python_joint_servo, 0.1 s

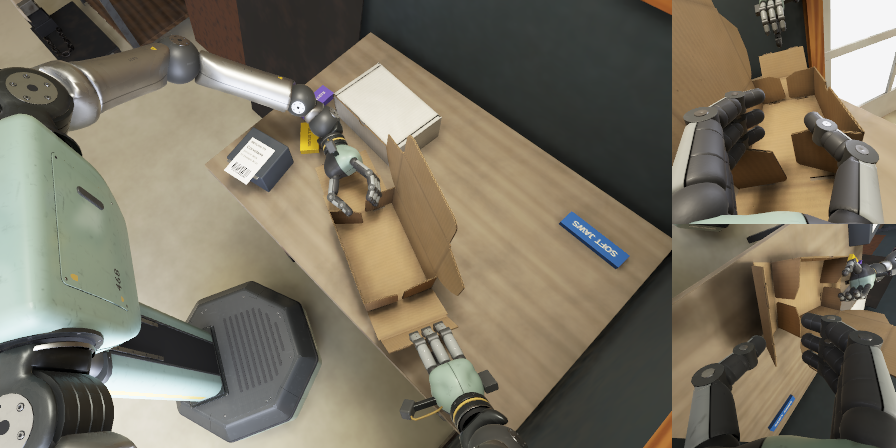R joints 93 62 -109 84 -51 45 32, 551 -282 160, -1 73 -69, 0 69 73, 37, tips 0 -29 145, 23 26 146, 0 26 146, -23 27 146. L joints 47 44 -76 75 -23 55 110, 543 67 96, 1 -100 -6, -96 0 -29, 42, tips 0 31 145, 23 -28 147, 0 -29 147, -23 -28 146. Torso joints 778. Base. Camera 440 -352 967, 4 41 -91, 94 -33 -11
right.servo_j([1.615, 1.082, -1.895, 1.472, -0.894, 0.779, 0.559])
right.gripper.move(0.037)
right.move_thumb(0.000, -0.029, 0.145)
right.move_index(0.023, 0.026, 0.146)
right.move_middle(0.000, 0.026, 0.146)
right.move_ring(-0.023, 0.027, 0.146)
left.servo_j([0.812, 0.763, -1.323, 1.304, -0.395, 0.961, 1.921])
left.gripper.move(0.042)
left.move_thumb(0.000, 0.031, 0.145)
left.move_index(0.023, -0.028, 0.147)
left.move_middle(0.000, -0.029, 0.147)
left.move_ring(-0.023, -0.028, 0.146)
torso.move(0.778)
base.move(0.000, 0.000, 0.000)

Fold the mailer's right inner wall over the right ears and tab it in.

right.servo_j([1.529, 1.046, -1.951, 1.382, -0.782, 0.818, 0.526])
right.move_middle(0.000, 0.027, 0.146)
left.servo_j([0.807, 0.760, -1.332, 1.294, -0.394, 0.961, 1.910])
left.gripper.move(0.048)
left.move_thumb(0.000, 0.037, 0.146)
left.move_middle(0.000, -0.029, 0.146)
left.move_ring(-0.023, -0.027, 0.147)
torso.move(0.777)
